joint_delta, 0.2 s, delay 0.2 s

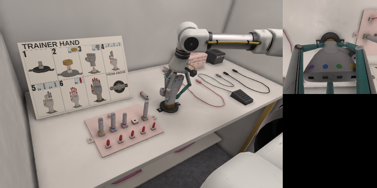R joints 107 68 -104 120 89 -82 -6, 546 -331 58, 5 1 -100, 53 85 4, 34, tips 0 -27 198, 26 18 199, -9 7 195. Torso joints 256. Camera 68 182 525, 67 -48 -56, -54 -84 8

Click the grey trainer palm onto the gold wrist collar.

R518498481502503506505497t500500500i501500501m499500501 T499
